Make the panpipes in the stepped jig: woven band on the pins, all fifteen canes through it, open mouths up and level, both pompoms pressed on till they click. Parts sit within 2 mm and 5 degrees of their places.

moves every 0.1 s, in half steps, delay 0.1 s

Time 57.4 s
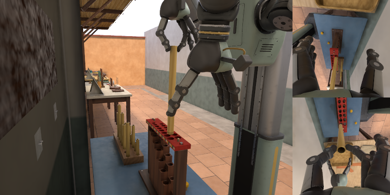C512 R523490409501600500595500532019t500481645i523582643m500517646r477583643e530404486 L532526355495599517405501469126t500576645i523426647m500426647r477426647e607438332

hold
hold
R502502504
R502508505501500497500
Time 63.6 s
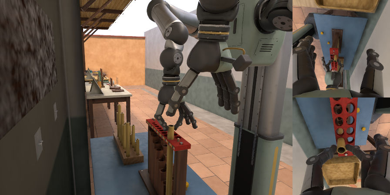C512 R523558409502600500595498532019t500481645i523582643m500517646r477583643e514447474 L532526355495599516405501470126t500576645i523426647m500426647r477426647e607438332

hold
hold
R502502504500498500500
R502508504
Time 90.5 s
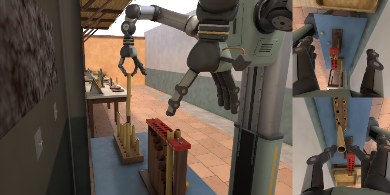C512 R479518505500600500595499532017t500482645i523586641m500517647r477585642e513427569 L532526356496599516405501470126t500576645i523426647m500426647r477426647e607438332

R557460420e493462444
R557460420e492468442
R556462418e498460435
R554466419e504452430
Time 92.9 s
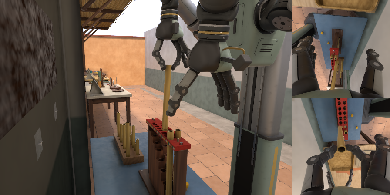C512 R520506417500600500595500532017t500482645i523583643m500517647r477585642e519413491 L532526355496599516405501470126t500576645i523426647m500426647r477426647e607438332

R501498506
R501498508
hold
hold
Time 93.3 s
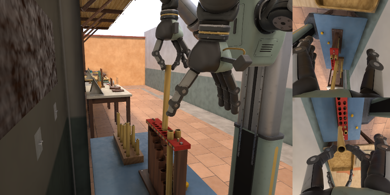C512 R520506418500600500595500532017t500482645i523583643m500517647r477585642e518413492 L532526355496599517405501469126t500576645i523426647m500426647r477426647e607438332

hold
R504506498501500497500
R504512494500500496500
R502516490500500496500
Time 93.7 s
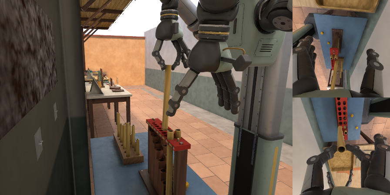C512 R520506417501600500595499532017t500482645i523583643m500517647r477585642e518413491 L532526355495599516405501470126t500576645i523426647m500426647r477426647e607438332

R501514493502500495500
R503506497
R503500501
hold
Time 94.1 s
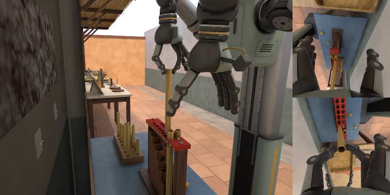C512 R520509415505600502595495532017t500482645i523583643m500517647r477585642e518416488 L532526355496599517405501469126t500576645i523426647m500426647r477426647e607438332

hold
R502500505e504498498
R502502504498500501500e502498499
R502502504
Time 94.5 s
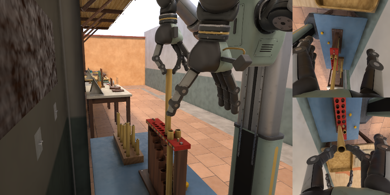C512 R521509415505600501595495532017t500482645i523583643m500517647r477585642e518415488 L532526355495599516405501470126t500576645i523426647m500426647r477426647e607438332

R500504504
R501506506
R502508504
R503514503
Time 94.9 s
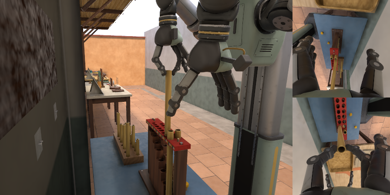C512 R520510415504600501595496532017t500482645i523583643m500517646r477585642e518416489 L532526355495599517405501470126t500576645i523426647m500426647r477426647e607438332

R503516503i500501499m500495498r500501499
R502510504t500498501i500516490m500505502r500514490
Ri500515490
Ri500512491r500513491
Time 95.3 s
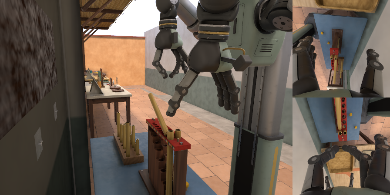C512 R520513415504600501595496532007t500486643i523586641m500510644r477587640e517417488 L532526355496599517405501470126t500576645i523426647m500426647r477426647e607438332

Rm500502501r500508493
Ri500504496r500505496
Ri500505496
hold
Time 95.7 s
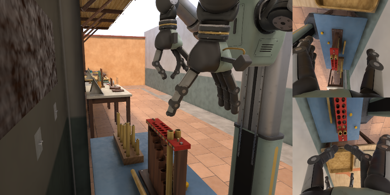C512 R520513415504600501595496532014t500484644i523594636m500515646r477601630e517417488 L532526355495599516405501470126t500576645i523426647m500426647r477426647e607438332

hold
Ri500504497
Ri500504497
Ri500504496
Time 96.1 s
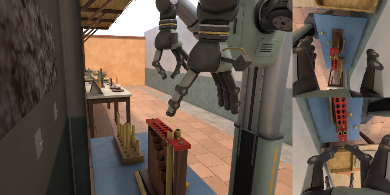C512 R520513415504600501595496532014t500484644i523597634m500515647r477603629e517417488 L532526355495599517405501469126t500576645i523426647m500426647r477426647e607438332

Ri500504497
Rt500499500i500504496m500501500
R500502509500502500500t500495500i500504496m500504500
R494506516500504500500t500492500i500502498m500508500
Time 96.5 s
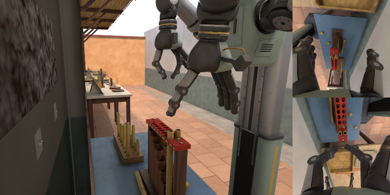C512 R520513415504600501595496532014t500483645i523601631m500515647r477603629e517417488 L532526355496599516405501470126t500576645i523426647m500426647r477426647e607438332

R485514531500508500500t500489500m500510500
R478524549500514500500m500509500
R467534565500520500500t500494500
R460540577501524502500
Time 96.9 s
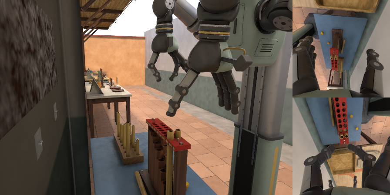C512 R517517421504600501597496526033t500474645i523603629m500525647r477603629e513419493 L532526355495599517405501470126t500576645i523426647m500426647r477426647e607438332

R457544585501526502500
R457544585499526503500e469522568
R457546585499526503500
R457544585501526502500
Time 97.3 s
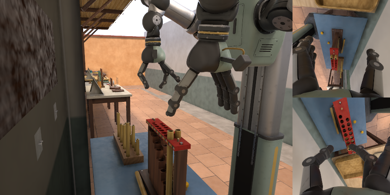C512 R507526438503600500600497507038t500471645i523603629m500527647r477603629e505424508 L532526355496599517405501470126t500576645i523426647m500426647r477426647e607438332

R457544585500526500500
R457544585501526502500
R457546585501526502500e488526562
R457546585501526502500e493524562
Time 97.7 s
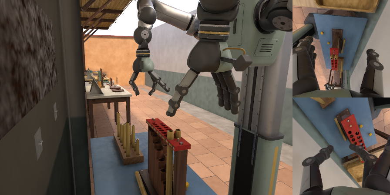C512 R497536456502600500599498487038t500471645i523603629m500527647r477603629e500431524 L532526355495599517405501469126t500576645i523426647m500426647r477426647e607438332

R457544585501524502500e494528562
R457544585501526502500e496532561
R458548582501524502500e498532555
R460554577501520502500e498540551
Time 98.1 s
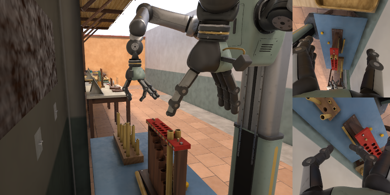C512 R487546474501600500595499468038t500471645i523603629m500527647r477603629e499436538 L532526355495599517405501470126t500576645i523426647m500426647r477426647e607438332

R464566571500516500500e497560547
R469578559498510501500e496568537
R476584545e496570521
R484582533501500502500e496566511
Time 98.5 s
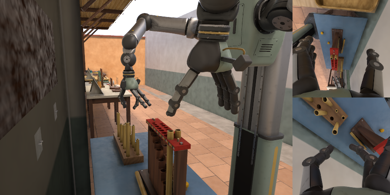C512 R478561488501600499590499457038t500471645i523603629m500527647r477603629e498448548 L532526355495599516405501469126t500576645i523426647m500426647r477426647e607438332

R492566521
R499542507
R503522501
hold
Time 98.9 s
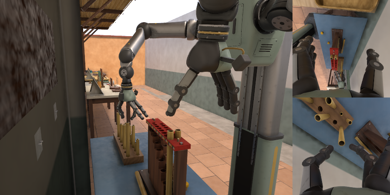C512 R476576493501600500590499457038t500471645i523603629m500527647r477603629e498459549 L532526356496599516405501470126t500576645i523426647m500426647r477426647e607438332

hold
hold
hold
hold
hold
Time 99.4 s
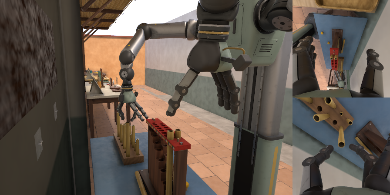C512 R476577493500600499590500457038t500471645i523603629m500527647r477603629e498459549 L532526356496599516405501470126t500576645i523426647m500426647r477426647e607438332

hold
R502512499t500502500m500498500e498520496 Le494500501
R501524497500502500500t500505500m500494500e502536499
R503530501t500508500m500491500
R501528502t500511500m500489500
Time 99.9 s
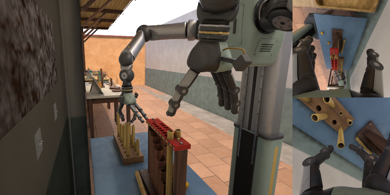C512 R476580492500600499590499456035t500473645i523603629m500526647r477603629e498463549 L532526355496599516405501470126t500576645i523426647m500426647r477426647e607438332

R503518501t500502500i500499501m500496499
Rt500505498i500494505m500492497r500496503
Rt500501500i500500501m500498500r500500499
Rt500499500m500501500r500501499
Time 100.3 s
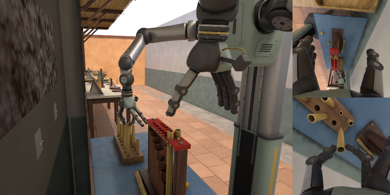C512 R476584492500600500590499456020t500479644i523602630m500517646r477602630e498466548 L532526355496599516405501470126t500576645i523426647m500426647r477426647e607438332

Rt500502499i500501499m500497499r500501500
R501496502t500505499i500495504m500493498r500496504
R501486502i500494505r500494505
R501470502i500494505r500492506
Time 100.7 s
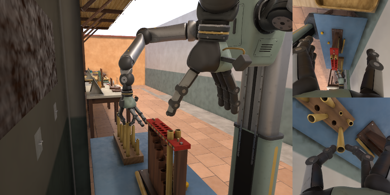C512 R476584492500600499590499456018t500480644i523600631m500516646r477601630e498466548 L532526355495599516405501469126t500576645i523426647m500426647r477426647e607438332

R503442501t500505499i500494505m500494498r500494504
R504418500i500493505m500493498
R508404499i500493504r500501499
R515402495i500494504r500503498e506446513
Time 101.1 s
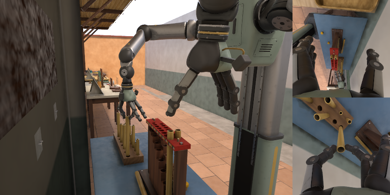C512 R476572492500600499590500456017t500481645i523593637m500516646r477589640e499460552 L532526355496599516405501470126t500576645i523426647m500426647r477426647e607438332

R528406485i500494503e506446508
R539408479i500494503e505444498
R548410475e506444493
R551410473e507444490
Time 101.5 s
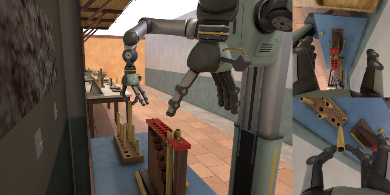C512 R481552489500600499590500456017t500481645i523584642m500516646r477589640e500448555 L532526356496599516405501469126t500576645i523426647m500426647r477426647e607439332

R554412474e509442485
R553410472e511440484
R555410471e517426479
R555412471e521424478
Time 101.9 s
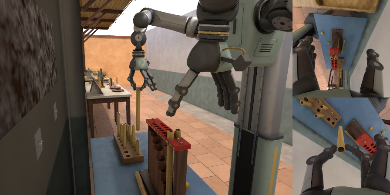C512 R492532483500600500590500456017t500481645i523583643m500516646r477590639e503435553 L532526355496599516405501470126t500576645i523426647m500426647r477426647e607438332

R552412470499498498500e529420476
R553414468e528428474
R555432461e520448465
R552454449
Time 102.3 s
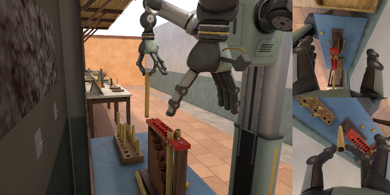C512 R504513477500600499590500456017t500481645i523583643m500516646r477590639e509418548 L532526355496599517405501470126t500576645i523426647m500426647r477426647e607438332

R545478430
R541494414
R538502407
R534502404e501496399
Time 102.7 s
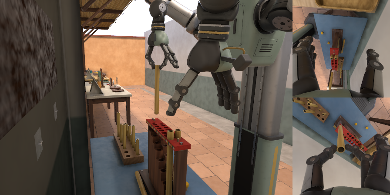C512 R514507462500600500590500456017t500481645i523583643m500516646r477590639e509413534 L532526356496599516405501470126t500576645i523426647m500426647r477426647e607438332

R535502401e509496396
R536502403e512502398
R534502408e516508403
R530502415e522508412
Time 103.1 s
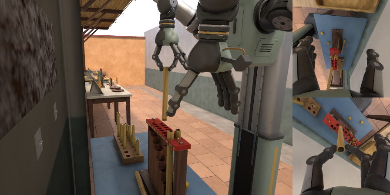C512 R522508440500600500590500456017t500481645i523583643m500516646r477590639e511412511 L532526355496599516405501470126t500576645i523426647m500426647r477426647e607438332

R525502428
R521500443
R515498465
R508498483
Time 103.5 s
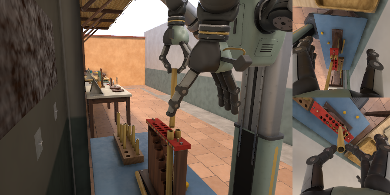C512 R527509423500600500590500456017t500481645i523583643m500516646r477590639e516414495 L532526355496599516405501469126t500576645i523426647m500426647r477426647e607438332

R505498496
hold
hold
hold
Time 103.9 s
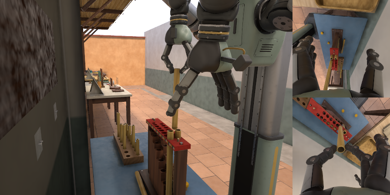C512 R528509420500600500590500457017t500481645i523583643m500516646r477590639e517414492 L532526355496599516405501470126t500576645i523426647m500426647r477426647e607438332

R499506498
R498512495500502500500
R497514493499502498500
R497514493
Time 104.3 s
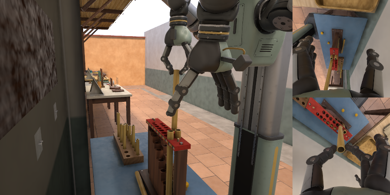C512 R528510419500600500590500456017t500481645i523583643m500516646r477590639e517415491 L532526355495599516405501470126t500576645i523426647m500426647r477426647e607438332

hold
hold
hold
hold
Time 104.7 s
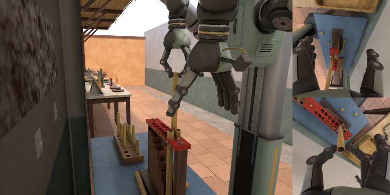C512 R527512418501600499590499456017t500481645i523583643m500516646r477590639e516417490 L532526355496599517405501470126t500576645i523426647m500426647r477426647e607438332

hold
hold
hold
hold
R502500505
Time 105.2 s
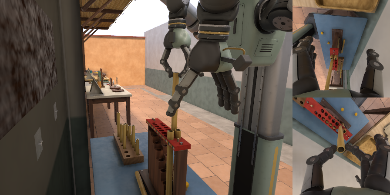C512 R527512418501600499590499456017t500481645i523583643m500516646r477590639e516417490 L532526355495599517405501469126t500576645i523426647m500426647r477426647e607438332

R502502505
R502504504
R502504504499500498500
R502506504
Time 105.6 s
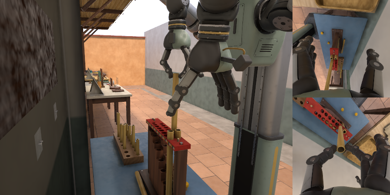C512 R527513418501600499590499456017t500481645i523583643m500516646r477590639e516417490 L532526355496599516405501470126t500576645i523426647m500426647r477426647e607438332

R502510504
R502514504
R502514504
R503508503
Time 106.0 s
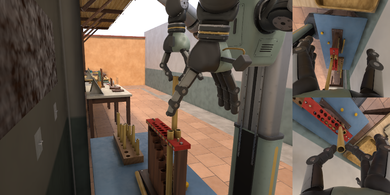C512 R527516418502600499590498456017t500481645i523583643m500516646r477590639e515419490 L532526355496599516405501470126t500576645i523426647m500426647r477426647e607438332

hold
hold
R502498504
R502502504
R501520502
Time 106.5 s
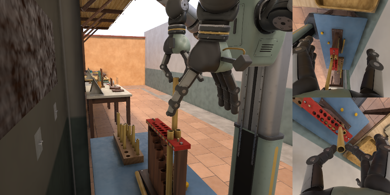C512 R527517418502600499590498456017t500481645i523583643m500516646r477590639e515420490 L532526355495599516405501470126t500576645i523426647m500426647r477426647e607438332

R502542504
R502566504
R502582504e490544478
R503588503
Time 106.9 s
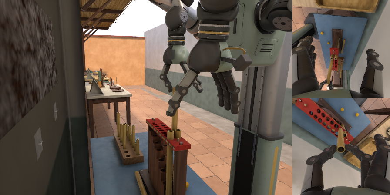C512 R527528418502600499590498456017t500481645i523583643m500516646r477590639e513425488 L532526355495599516405501469126t500576645i523426647m500426647r477426647e607438332

R503586503
R504586505
R504582505
R502564504
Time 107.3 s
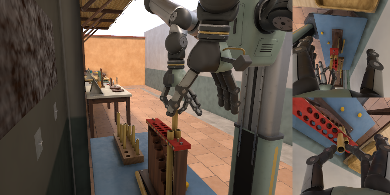C512 R528547418502600499590498456017t500481645i523583643m500516646r477590639e511436483 L532526355495599516405501470126t500576645i523426647m500426647r477426647e607438332

R502548504499498503500
R502532504
R503522503500500500500
hold
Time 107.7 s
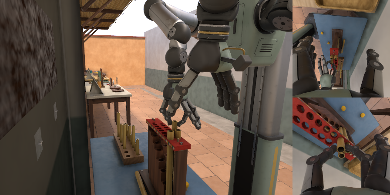C512 R528558418501600499590499457017t500481645i523583643m500516646r477590639e510444480 L532526355496599516405501470126t500576645i523426647m500426647r477426647e607438332

R502502504
Re503496497
hold
hold
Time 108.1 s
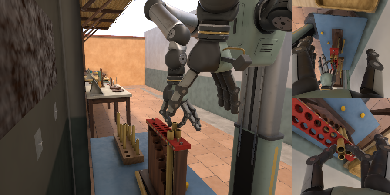C512 R528558418502600499590498456017t500481645i523583643m500516646r477590639e511445480 L532526355496599517405501470126t500576645i523426647m500426647r477426647e607438332

R501498502
R500496500498500501500
hold
hold
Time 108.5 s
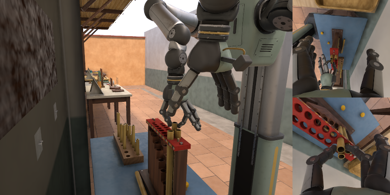C512 R528558418501600499590498456017t500481645i523583643m500516646r477590639e511445480 L532526355496599517405501470126t500576645i523426647m500426647r477426647e607438332

R502500504
hold
hold
hold
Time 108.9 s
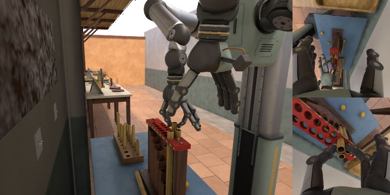C512 R528558418501600498590498456017t500481645i523583643m500516646r477590639e511445480 L532526355496599516405501470126t500576645i523426647m500426647r477426647e607438332

hold
R502502504
R502508504502500499500
R502512504
R501516502
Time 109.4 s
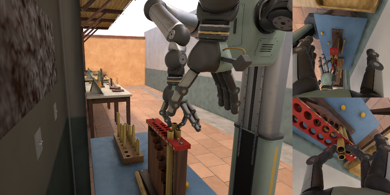C512 R528559418502600499590498456017t500481645i523583643m500516646r477590639e511445480 L532526355496599516405501470126t500576645i523426647m500426647r477426647e607438332

R501520502
hold
R502502504
hold
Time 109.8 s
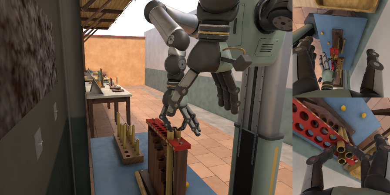C512 R528563418502600500590498456017t500481645i523583643m500516646r477590639e511448479 L532526355496599517405501469126t500576645i523426647m500426647r477426647e607438332

hold
Rt500503499m500494498r500501499
R501496502t500501500m500498500r500501500
Rt500499500m500501500
R502494504r500501499
R502484504t500499500m500501500
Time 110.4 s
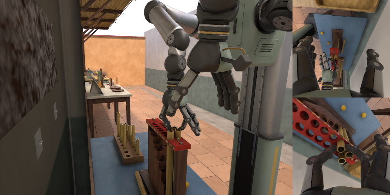C512 R527563418502600499590498456019t500480645i523583643m500517647r477589640e511448479 L532526355496599517405501470126t500576645i523426647m500426647r477426647e607438332

R502470504t500499500m500501500
R500450504500502500500t500497500m500503500
R497440508500506500500i500505498m500504500r500502499
R490454517498514501500i500511494r500508494
